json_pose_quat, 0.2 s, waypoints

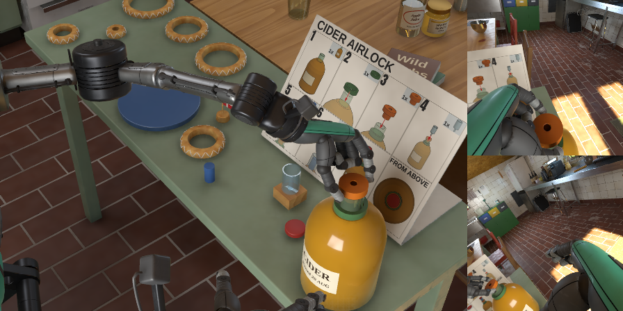R 481 -377 383, 51 74 -44, 82 -57 0, 96, tips 15 -12 123, 21 106 124, 4 106 125, -13 107 122, -28 104 102. L 709 -139 261, 22 -55 -81, -94 -34 -2, 34, tips 17 -13 124, 15 -81 125, 6 -43 67, -10 -41 59, -22 -41 54. Camera 306 -824 1061, 20 69 -69, 96 -29 0
{"right": {"position": [0.481, -0.377, 0.383], "rotation": [0.246, -0.751, -0.395, -0.468], "gripper": 0.096, "thumb": [0.015, -0.012, 0.123], "index": [0.021, 0.106, 0.124], "middle": [0.004, 0.106, 0.125], "ring": [-0.013, 0.107, 0.122], "little": [-0.028, 0.104, 0.102]}, "left": {"position": [0.709, -0.139, 0.261], "rotation": [0.171, 0.777, -0.547, 0.260], "gripper": 0.034, "thumb": [0.017, -0.013, 0.124], "index": [0.015, -0.081, 0.125], "middle": [0.006, -0.043, 0.067], "ring": [-0.010, -0.041, 0.059], "little": [-0.022, -0.041, 0.054]}}

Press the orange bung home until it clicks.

{"right": {"position": [0.481, -0.376, 0.383]}, "left": {"position": [0.709, -0.138, 0.271], "gripper": 0.035, "thumb": [0.015, -0.012, 0.124], "middle": [0.006, -0.043, 0.073], "ring": [-0.010, -0.041, 0.061], "little": [-0.021, -0.039, 0.059]}}
